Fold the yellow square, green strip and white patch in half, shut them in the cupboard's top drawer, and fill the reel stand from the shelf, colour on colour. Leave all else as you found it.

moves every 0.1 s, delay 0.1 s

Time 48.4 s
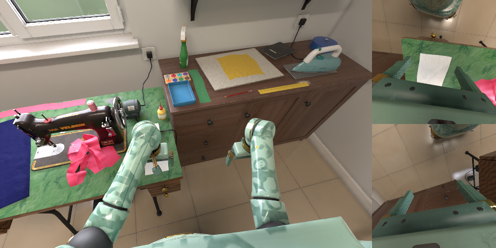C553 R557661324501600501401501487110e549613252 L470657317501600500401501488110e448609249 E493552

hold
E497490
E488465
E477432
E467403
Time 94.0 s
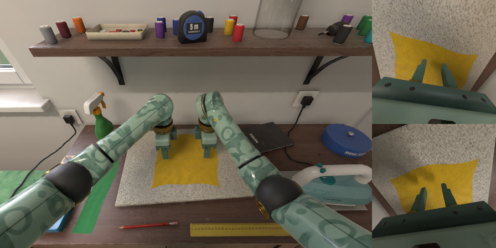C542 R518628351500600500503500400037e548588287 L481629349500600499497501600037e436582292 E500542

R500505500 L500505500
R500505499 L500505500
R500505499 L500505499
R500506499 L500506499
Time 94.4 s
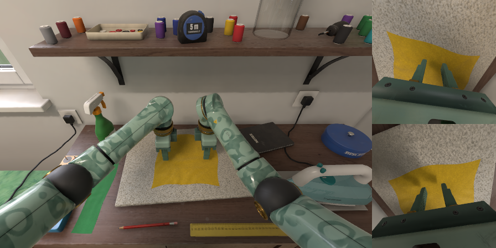C542 R518630351500600500503500400037e547588286 L481631348500600499497501600037e436583292 E500542

R500505499 L500506500
R500505500 L500505500
R500505500 L500505499
R500505499 L500505499
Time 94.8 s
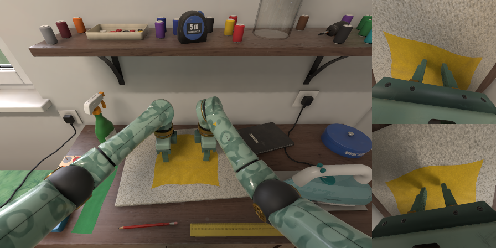C542 R518633351500600500502500400037e546589286 L481634348500600499497501600037e437584291 E500542

R500505499 L500505500
R500505500 L500505500
R500505500 L500505499
R500503500 L500504499
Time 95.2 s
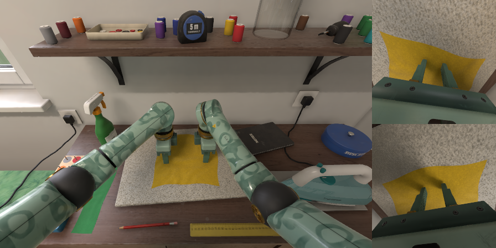C542 R518635351500600500503500400037e545590285 L481636348500600499497501600037e437584291 E500542

R500502499 L500503500
R500499499 L500499499500500500497
R500499500 L500499500
hold
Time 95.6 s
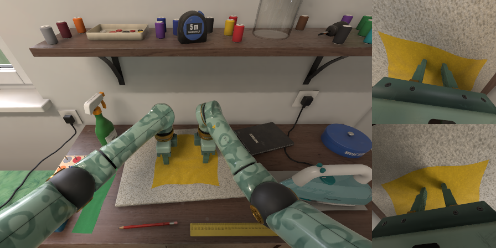C542 R518636351500600500503500400037e545590285 L481637348500600499497501600036e437585291 E500542

hold
hold
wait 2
R500501499 L500501499501499500503
R500502499 L500502499501499500503
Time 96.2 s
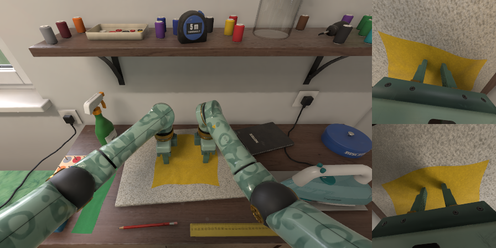C542 R518636352500600500503500400037e545590285 L481637348500600499497501600034e437585291 E500542

R500503499 L499503499500500500497
L500503500500501500490
L500503500500500500500
R500504499499500500493 L499503500500500500504
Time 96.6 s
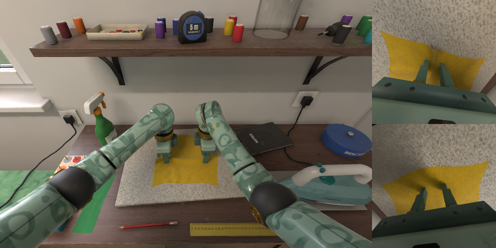C542 R518636352500600500502500400037e545590285 L481637349500600500497500600027e437585291 E500542

hold
L500502500
R500503499
R500503499499500500495 L500503500500500500495
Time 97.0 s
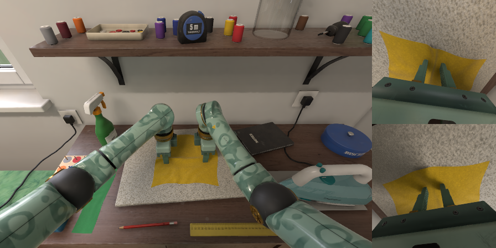C542 R518636352500600501502501400031e545590285 L481637349501600500497500600031e437585291 E500542

hold
R500503498
L499502500
R500503498499500500494 L499502500500500500494
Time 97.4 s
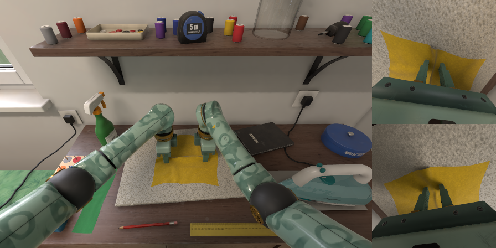C542 R518636352500600501502501400026e545590285 L481637349501600500497500600026e437585291 E500542

hold
R500503498499500500494 L500503500500500500494
hold
R501503499499500500495 L500502500500500501494
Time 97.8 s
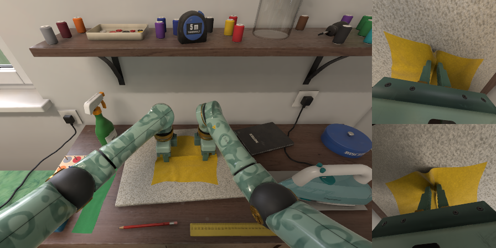C542 R518636352500600501502501400015e545590285 L481637349501600500497500600016e437585291 E500542

hold
R501504499499500500497 L500503499500499500497
hold
R500503499 L499503500500500500495
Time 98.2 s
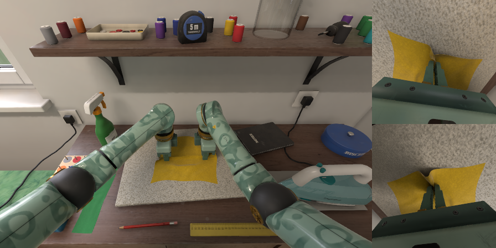C542 R518636352500600500502500400007e545590285 L481637349500600500497500600005e438585291 E500542

hold
hold
hold
L500502500
hold
hold
L499503500
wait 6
R501504499
hold
hold
R501503499
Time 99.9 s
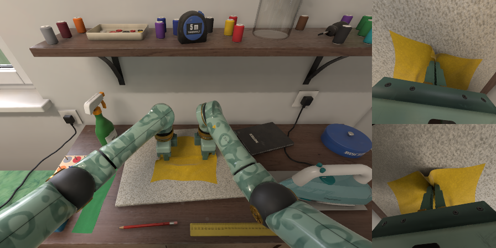C542 R518636352500600500502500400007e545590285 L481637349500600500497500600002e437585291 E500542

hold
hold
hold
R500504499
hold
R501503499
hold
hold
hold
hold
R500504499
hold
hold
R501503499
hold
hold
hold
hold
R500504499
hold
hold
R501503499
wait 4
R500504499
hold
hold
R501503499
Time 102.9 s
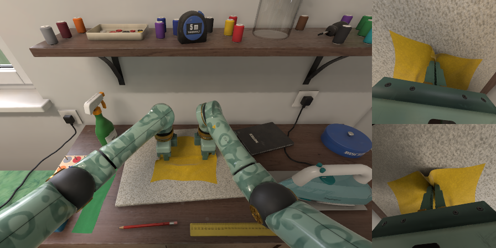C542 R518636352500600500502500400007e545590285 L481637349500600500497500600002e437585291 E500542

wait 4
R500502499 L500501499
R501500499500499499500 L500499500
R501496499501499499500 L499495500502500500500
R500491499503500500500 L500491499504500500500
R500488499504500500495 L500488498504500501500
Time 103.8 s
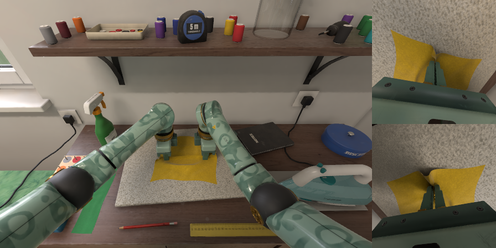C542 R518636351500600501503501400007e545590284 L481636349500600501497499600002e437585290 E500542

R500487500505500500500 L500487499504500501500
R500487500505500500500 L500487500506500500500
R500487499506500500500 L500487500507500500500
R500487499507500500500 L500486500507500500500
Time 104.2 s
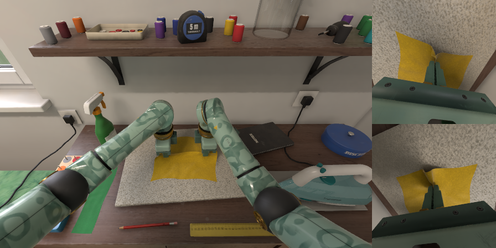C542 R518630351500600508503508400002e547593283 L481631348500600509497491600002e433586290 E500542

R500487500508500500500 L500487499507500500500
R500487500508500500500 L501487499507501501500
R499486499508499501500 L500487500508501501500
R500487499507500501500e507505496 L500486500508500500500
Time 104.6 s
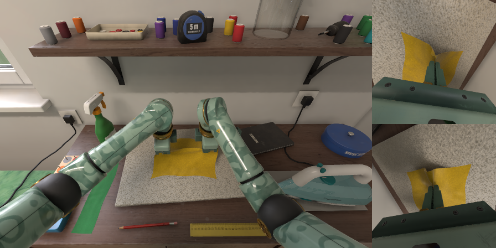C542 R518624352500598520503520402002e549596280 L481625348499598520497480598002e430587289 E500542

R500487500507500500500 L500486500507500500500
R500487501506500500500 L500486500506500500500
R500487501506500500500 L500486500506500500500
R500486501506500500500 L500486501506500500500
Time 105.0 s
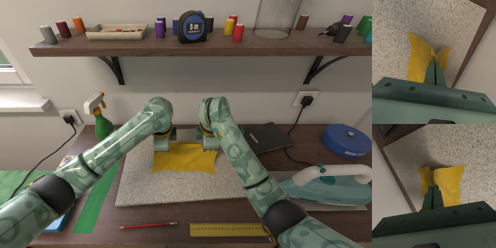C542 R518618352499595530503530405002e551598279 L481619349499595530497470595002e427587288 E500542

R500486500506500500500 L501486501506500501500
R500486501506500500500 L500486501506500501500
R500487501505500500500 L500487501505500500500
R499487501505500500500 L500487501505500500500
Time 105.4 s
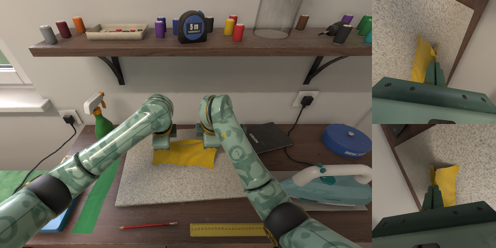C542 R518612352499592539503539408002e552598278 L481613349499592539498461592002e425586288 E500542

R500488501505500500500 L500489501505500500500
R500492501 L500492500503500500500
R500495501502500500500e503499502 L500495500502500500500
hold
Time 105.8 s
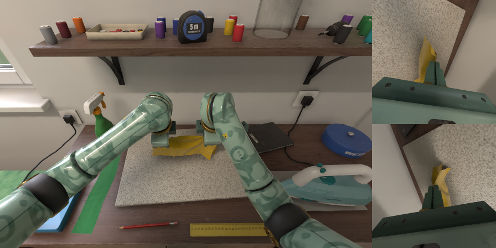C542 R518608353499590544503544410002e552598278 L481608350499589545497455589002e425586288 E500542

hold
hold
hold
hold
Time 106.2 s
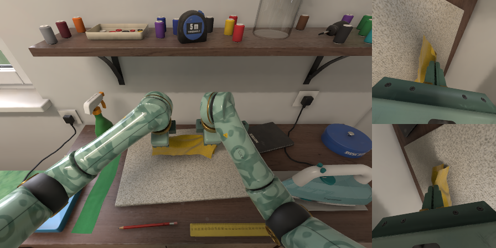C542 R518607353499589545503545411002e553598278 L481608350499589546497454589002e424586288 E500542

hold
hold
R500500498 L500500498
R500501497501500500500 L501501497
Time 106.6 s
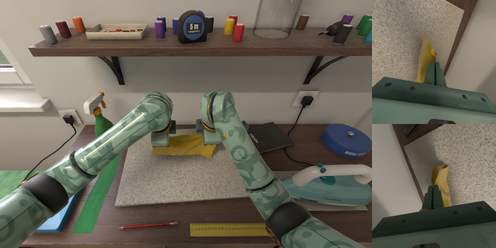C542 R518607353499589545503545411002e553598278 L481608350499589545497455589002e424586288 E500542

R500503495502500500500 L501503495501500500500
R500505493502500501500 L501504493502500500500
R500506491502500501500 L500506492503500501500
R500506491503500500500 L500507491503500501500
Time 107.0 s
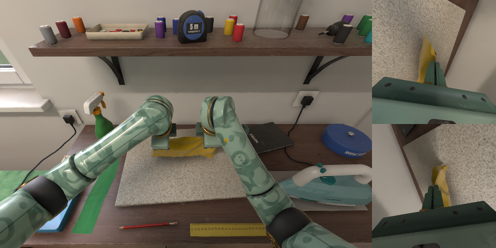C542 R518609351499588547502547412002e553600275 L481609348499588547497453588002e424587287 E500542

R500507490503500500500 L500507490502500500500
R500507490502500500500 L501507490502500500500
R500507490502500500500 L501508490502500500500
R500507490 L501508490502500500500
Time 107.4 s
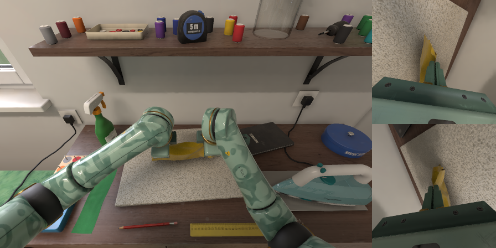C542 R518612347499587550502550414002e554605270 L481612344498587550498450587002e422590284 E500542

R500508490501500500500 L500507490
R500507490502500500500 L500507490501500500500
R501507490e505507487 L500507490502500500500
R501508489501500500500e505506488 L500508490
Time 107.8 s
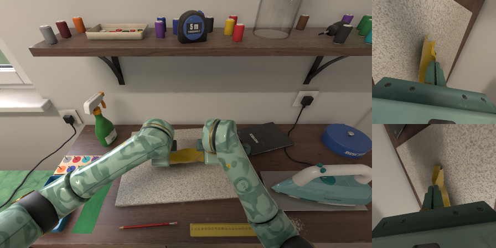C542 R518615343499585552502552415002e554608264 L481616340499585552498448585002e420593281 E500542

R500508490502500500500e503507487 L501507490502500500500
R499507490 L501508490
R500507490501500500500 L500507490501500500500
R500507490502500500500 L500507490502500501500
